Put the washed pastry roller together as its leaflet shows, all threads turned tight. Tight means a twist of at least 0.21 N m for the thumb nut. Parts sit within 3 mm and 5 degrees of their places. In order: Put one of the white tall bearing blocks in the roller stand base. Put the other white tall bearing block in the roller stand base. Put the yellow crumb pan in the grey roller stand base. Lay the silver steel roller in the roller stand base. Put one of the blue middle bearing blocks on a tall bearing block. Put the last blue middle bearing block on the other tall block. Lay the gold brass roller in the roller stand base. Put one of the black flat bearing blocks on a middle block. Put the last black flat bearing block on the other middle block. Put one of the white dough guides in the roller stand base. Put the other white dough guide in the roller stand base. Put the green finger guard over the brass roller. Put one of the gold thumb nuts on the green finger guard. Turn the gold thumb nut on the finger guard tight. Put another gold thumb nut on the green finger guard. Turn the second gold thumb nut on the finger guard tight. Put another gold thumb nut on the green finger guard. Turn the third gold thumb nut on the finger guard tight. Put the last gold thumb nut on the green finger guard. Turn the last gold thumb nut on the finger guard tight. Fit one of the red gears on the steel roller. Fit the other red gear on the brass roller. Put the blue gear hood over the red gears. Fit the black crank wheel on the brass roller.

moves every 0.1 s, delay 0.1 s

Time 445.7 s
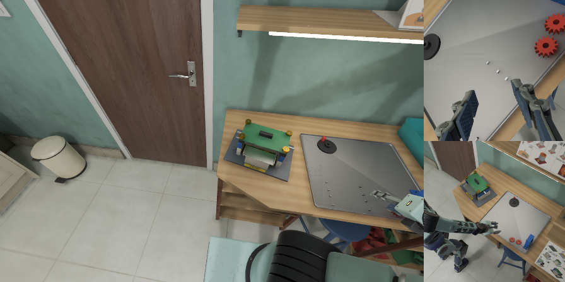C550 R653657304523579557576522438053e600535222

R547520479502485484500
R540519485501488487500
R529515491500492490500
R518510496500495493500
R508505499500498496500
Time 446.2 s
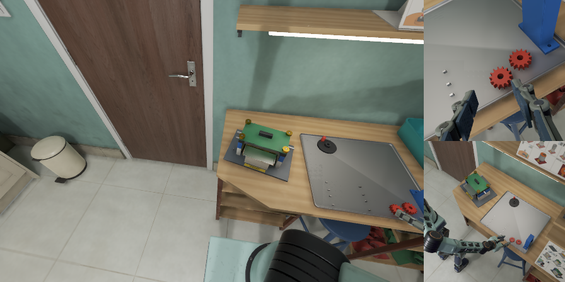C550 R676668294526572565592503461053e608557209

hold
hold
hold
hold
R501503503
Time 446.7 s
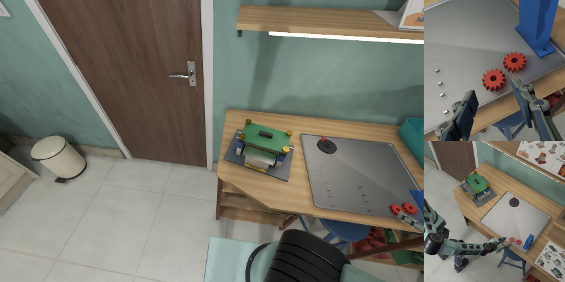C550 R678669294527571565593499463053e608560208

R502506506
R504510511
R506513514
R506516516
R506516514
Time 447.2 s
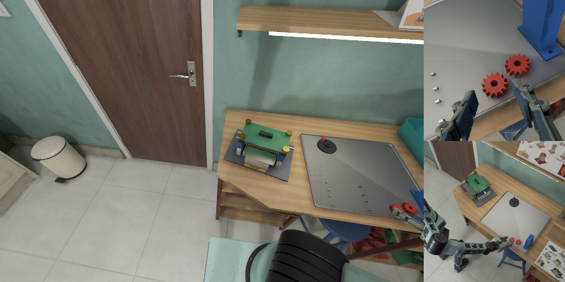C550 R680674299527571566593500463053e612564211

R504513512
R504510509
R503507507
R502504504
hold
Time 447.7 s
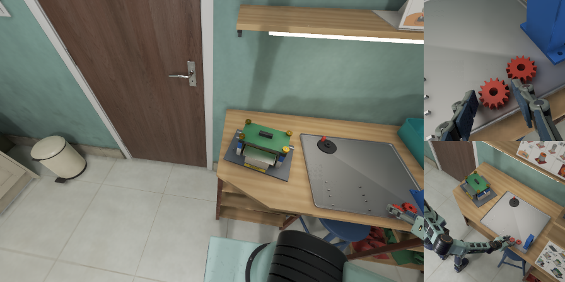C550 R682680304527571565593499463053e616570215

hold
R500500500500500501500
R500500500500500501483
hold
hold
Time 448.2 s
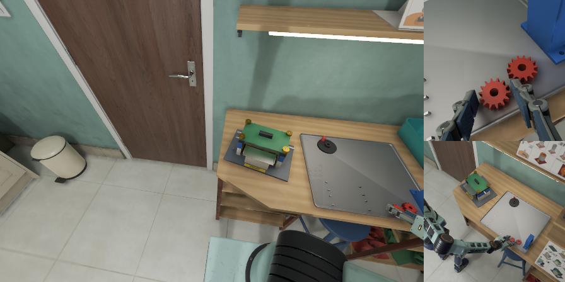C550 R682680305526571565593500463047e616570216

hold
hold
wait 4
Re498505493
Re498510490
Re498509491
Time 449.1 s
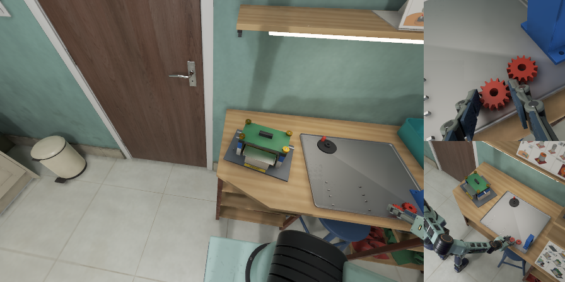C550 R682680305526571565593500463044e616571215

R500499500e498509491
Re497509490
Re497509491
Re497510491
R500500500e496512489
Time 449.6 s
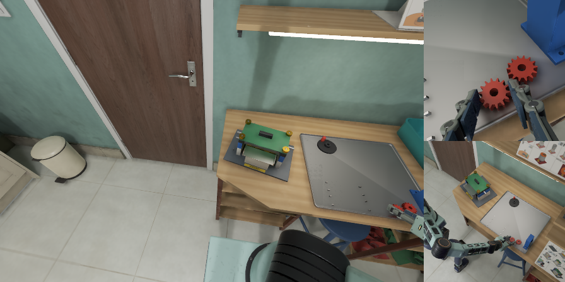C550 R682680305526571565593500462044e615576210

Re497515490
Re496513490
Re496515490
R500500500e495517489
R501498500500500499500e496512492
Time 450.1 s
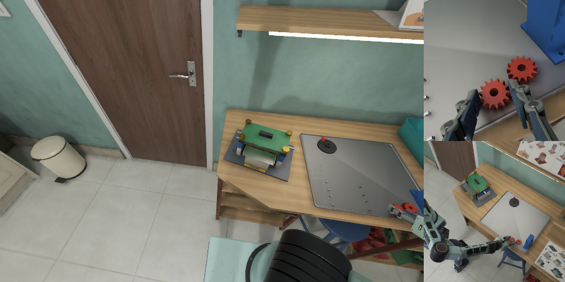C550 R682680305526571565593500463044e613583205

R500495500
R497487502499499499500
R494479504498499498500
R486471508496498495500
R476466513495496493500
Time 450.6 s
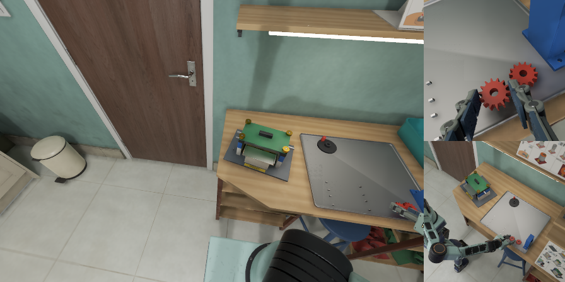C550 R681674305527571564593498463044e612580204

R468467517493495492500
R463471520492495492500
R460475522491495492500
R457476523491495492500e470426585
R457477524491495492500e460439584
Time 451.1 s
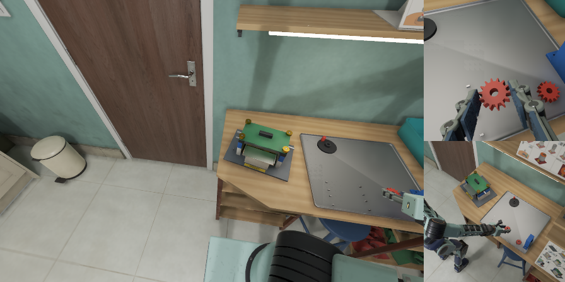C550 R664657315534574558594479472044e605539228

R456478524491495491500e453452575
R456480524490495491500e449464563
R457482523491495492500e449472551
R459484522491495493500e450479541
R464487520492495493500e455485531
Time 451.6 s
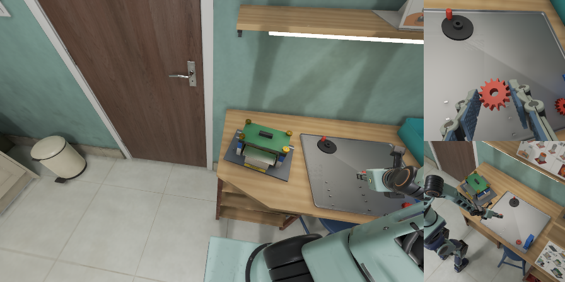C550 R640645328542576549591460486044e580514266

R465489520493496494500e458489524
R468491518493496495500
R471492516494496495500
R474493515495497496500
R475493514495497496500
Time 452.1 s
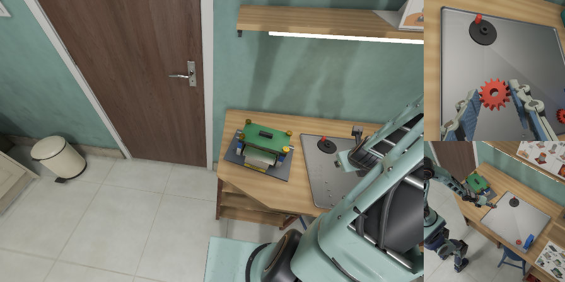C550 R622639338547577543586449499044e557508278

R476494514494497496500
R477494513495498496500
R477495513495498496500
R478496512495497497500
R478496512495497497500
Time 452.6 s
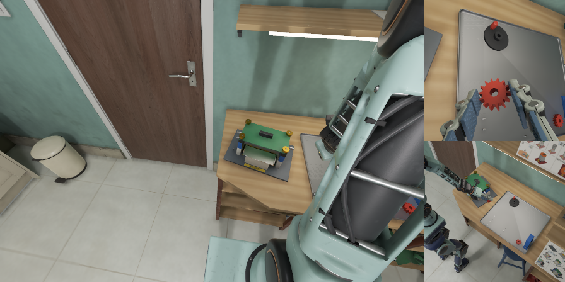C550 R609635345551577538582443508044e539507284

R479496511495498497500
R479496512496498496500
R478496513496498496500
R479496512495498496500e422536519
R478494514496497496500e423544515
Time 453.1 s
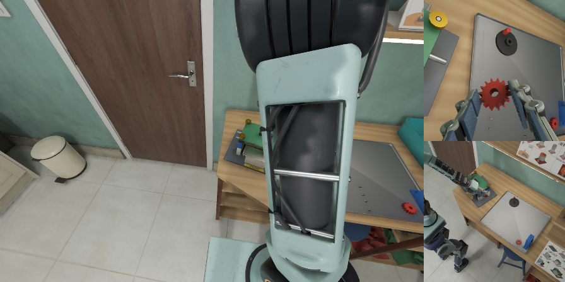C550 R597633351554578533578439517044e512514291

R475494516495497496500e428551509
R468495519493496495500e431559503
R463495521492496494500
R456495525490496493500
R453495527489495493500
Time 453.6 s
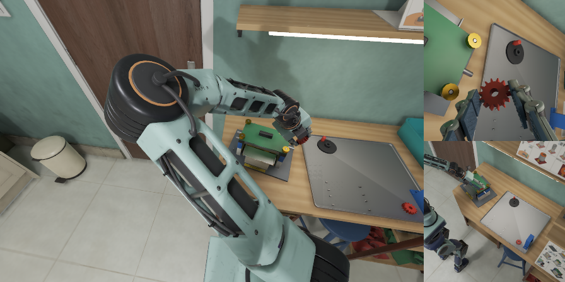C550 R580629361558576528570435529044e473543294

R451497529489494494500e471547492
R451499529489494494500
R451502529488495494500
R450505530488495495500
R453509529488495495500e499525510
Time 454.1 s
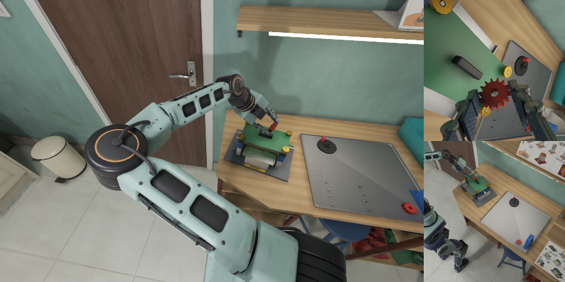C550 R552628376566573518558435550044e458568291

R452512529488494495500e502526514
R455520528488494495500e506525518
R458527526488495496500e510526522
R467536522488495496500
R475543517488495497500
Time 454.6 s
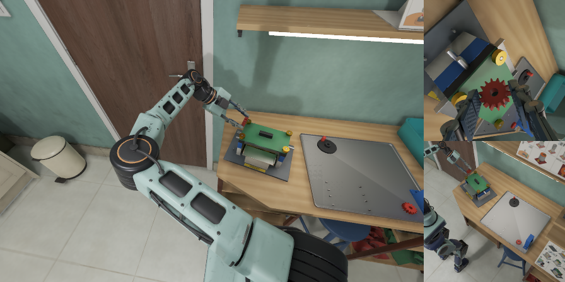C550 R527636391573568508546443569044e460583299

R486545511489495498500
R494542506491496498500
R500531503493497499500e510521510
R502520501496498500500e506513507
R502510500498499500500e503505503
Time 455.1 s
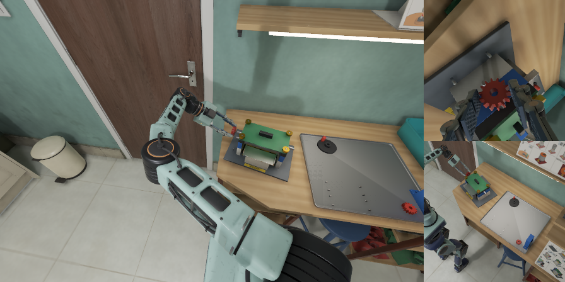C550 R519658396577563500536455582044e467598309

R500503500
hold
hold
R500504500
R500508500501499500500
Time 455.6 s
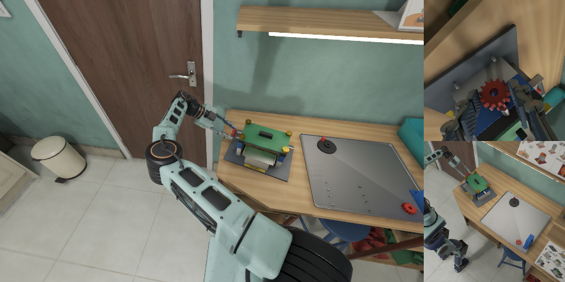C550 R519661396577563500536457583044e468599310

R501512500
R502513498501499501500
R504509498
R505503497
R505500498
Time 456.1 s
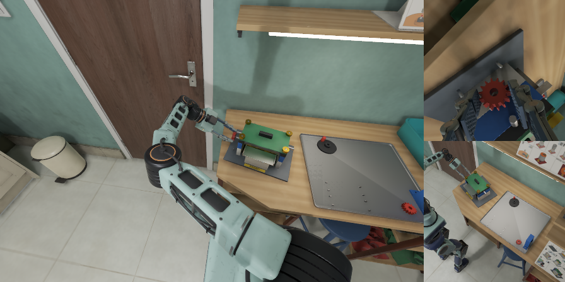C550 R521667395577564502535456583044e467601309

R505500498
R504500498
hold
R501500500
hold
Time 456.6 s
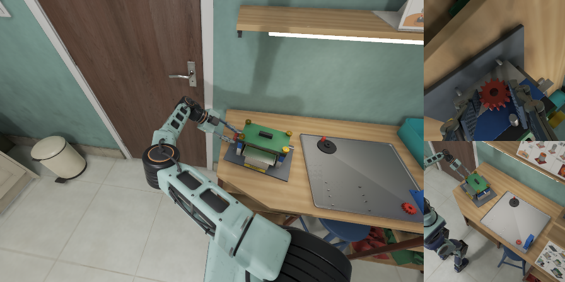C550 R523667395577564502535456583044e466601308

hold
R502500499
R504500498
R506500498
R507500497
R508500497
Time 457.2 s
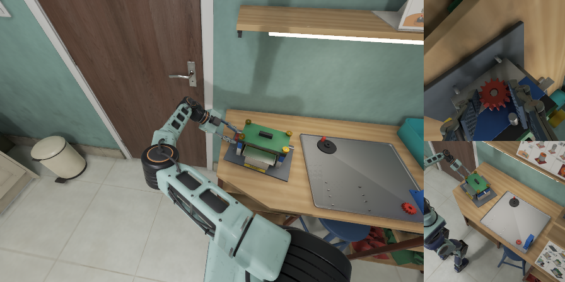C550 R525667394577564502535456583044e466600307

R507501497
R506501498
R504501499
Re499504498
hold
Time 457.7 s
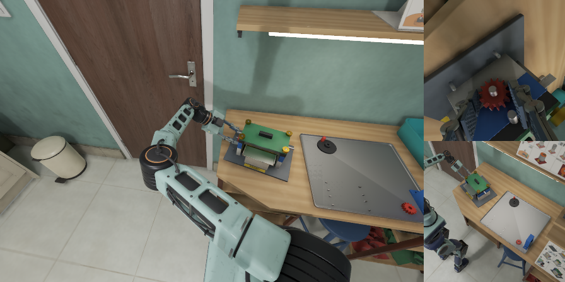C550 R527666393577564502535456583044e465600307

hold
hold
R502501500500500500510
hold
R501500499
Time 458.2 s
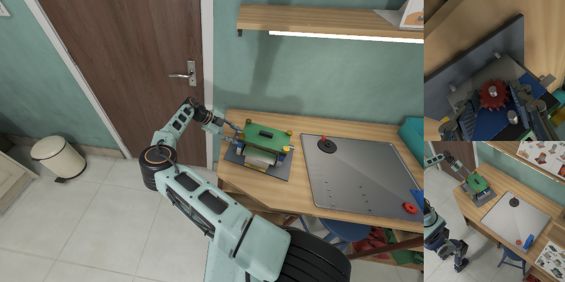C550 R527666393577564502535456583051e465600306

hold
R500499500
R499498500
R496495500
R488489500
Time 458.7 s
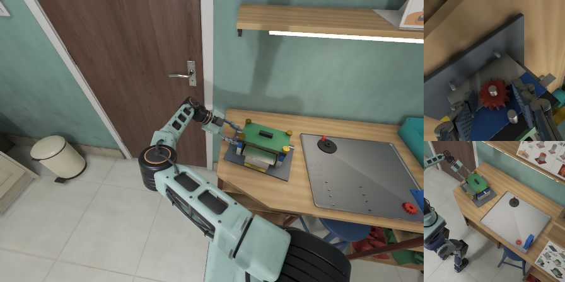C550 R527665392577564502535456583054e464600306

R480483499
R474475496
R474469492499501501504
R484465484498502501500e491479488
R500466476497502501500e489478484
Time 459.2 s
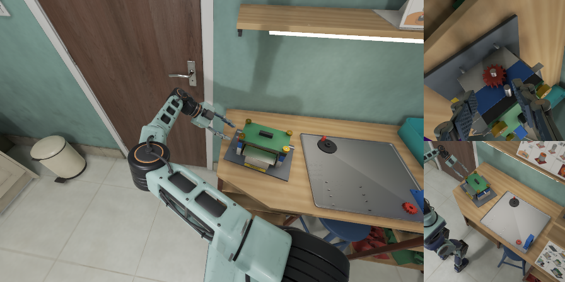C550 R516652390576565501536457583057e462593303

R517471470496501502500e488477480
R531478466496501502500e489479479
R541484466497502501500e493482485
R546490466497502501500e497484491
R549494467496502501500e500484495
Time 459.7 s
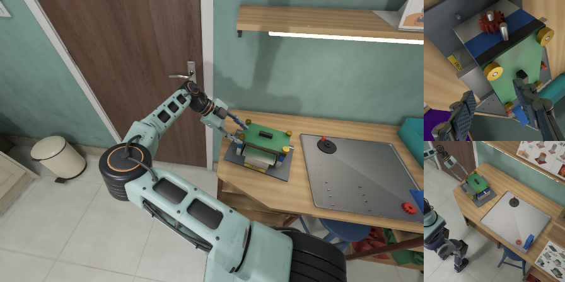C550 R530640373574567495539463584058e456581292

R549495469497502501500e502485499
R551497469497502501500e505486504
R552498470497502501500e507487508
R551499472496502501500e510488513
R551500473497501501500e513487516
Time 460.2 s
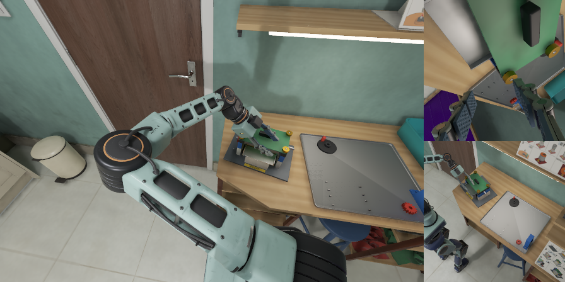C550 R558638356571569489543469585058e458572292

R553502472497501501500e516487519
R553502472497502501500e520487523
R553502474497502501500e524487526
R552503475497501501500e528488528
R553503475497501501500
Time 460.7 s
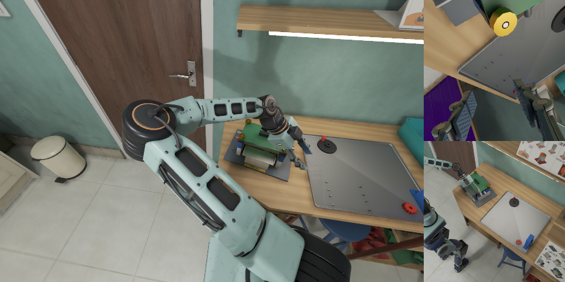C550 R587639341569571483547476585058e468564304

R553504476497501501500
R553505476497501501500
R553505477497501501500e545492529
R555506477498501501500e549495528
R554507479498501501500e553494525
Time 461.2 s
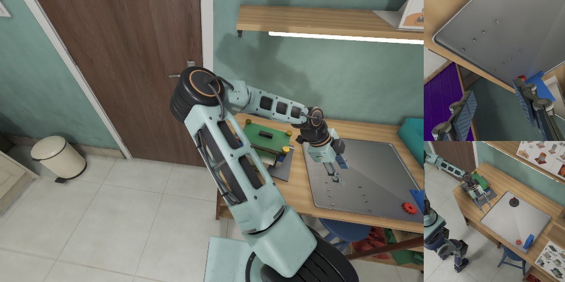C550 R617642327566571476549483585058e490557321

R554507479497501501500
R555508479497501501500
R555508481498501501500
R556509481498501501500e559504511
R556510482498501501500
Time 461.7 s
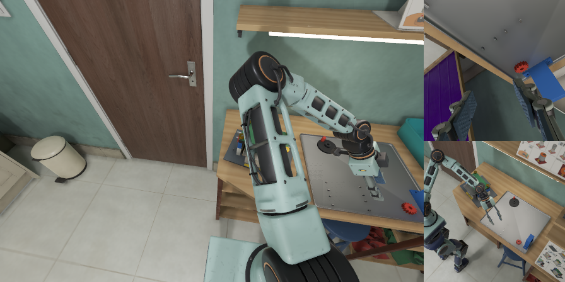C550 R646646316563572470552489584058e521555332

R556512484497501501500
R557513486497501501500
R555515488498501501500e554523500
R555518492498501500500
R553520498498501500500
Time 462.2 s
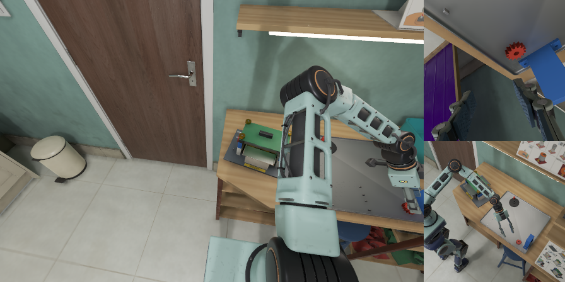C550 R677653307560571464555496583058e553563335

R546522504498501501500
R536522508498500501500
R523518510499500500500
R513512509
R505505506
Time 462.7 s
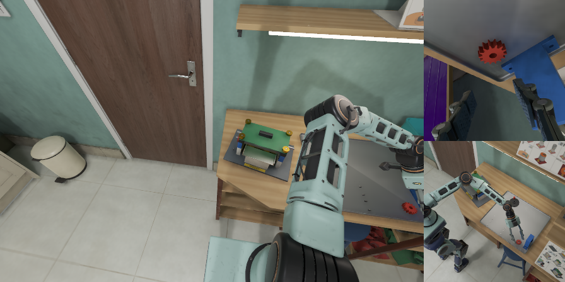C550 R696664310558571459557500582058e573580332

R502502503500499500500
R500501501
hold
hold
R500503501
R500507501
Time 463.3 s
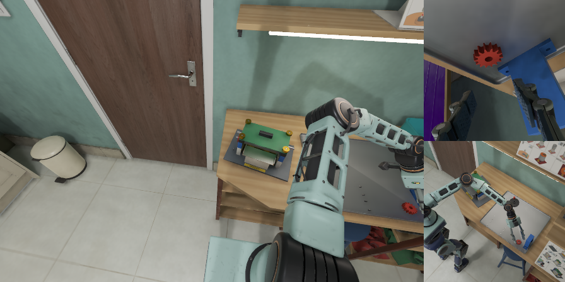C550 R697664311558571460557500582058e574582332

R499513502
R499517503500499499500
R500519502e499518502
R500519501e500518501
R500517500e501513500
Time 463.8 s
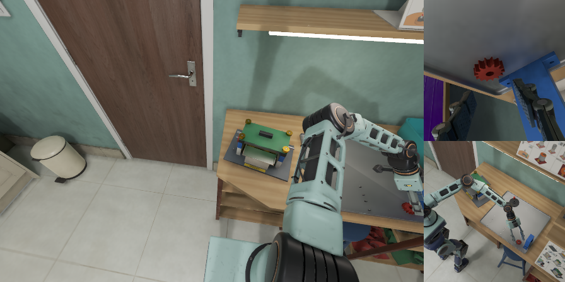C550 R697672312559570460556500583058e574588332

R500513500e502508499
R499509500
R500504500
R500502500
hold
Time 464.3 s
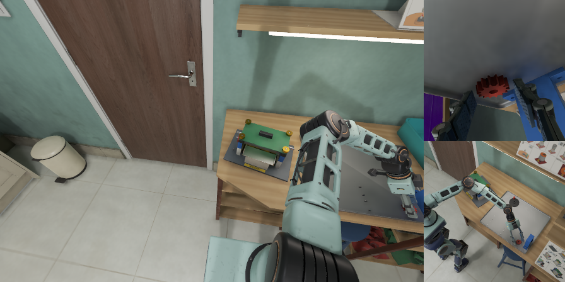C550 R696678312559570460556500583058e575593332

R500500500499500500477
hold
R500500500500500500500
hold
hold
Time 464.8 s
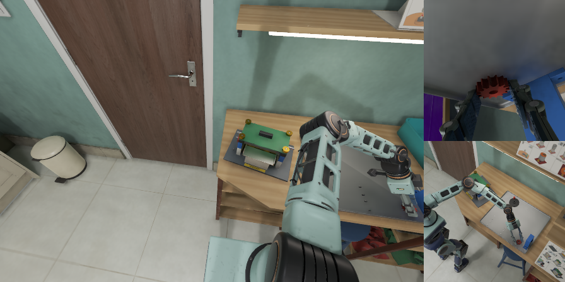C550 R696678312559570460556500583044e575593332

hold
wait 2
R500497500
R499492500501501499500
R495481503504504498500
R489471506507507496500
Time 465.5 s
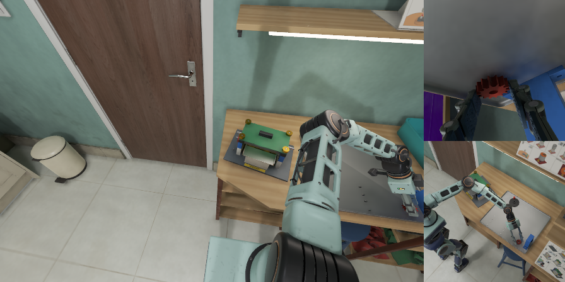C550 R696677312559570460556499583044e574592332

R479464510511510493500
R469461514514514491500
R461464519515516491500e453482513
R456469521515517491500
R453474523515517491500
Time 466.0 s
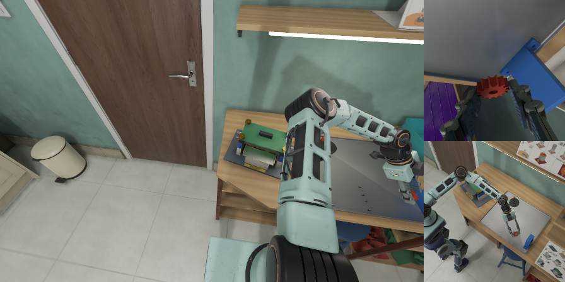C550 R683658318561571464570473566044e558578337

R450476524516517491500
R450480524516517491500e445502503
R449482525516517491500
R449484525516517491500
R448485525517517491500e447509493
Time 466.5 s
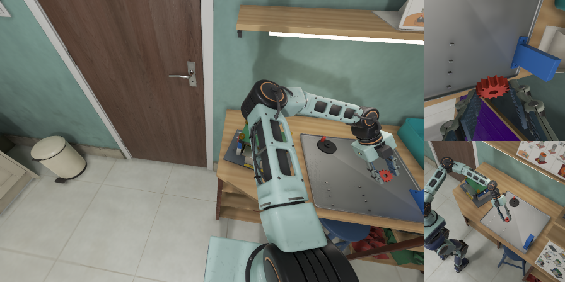C550 R656646331563571468578444530044e527575339

R448487525517517492500e448513490
R448488526516517492500e453514488
R448489526516517492500e456515486
R448489527517517492500e458517484
R447490527518516493500e462517483
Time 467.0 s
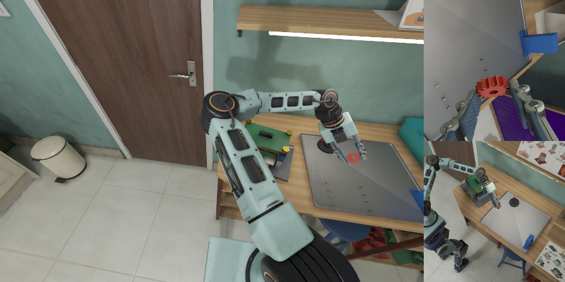C550 R627638345565571471570430485044e499580333

R446492527517516493500e465518482
R447493526517517493500e471518483
R447494527518517493500e474517483
R446495527518517493500e477516483
R446496527518517493500e480515484
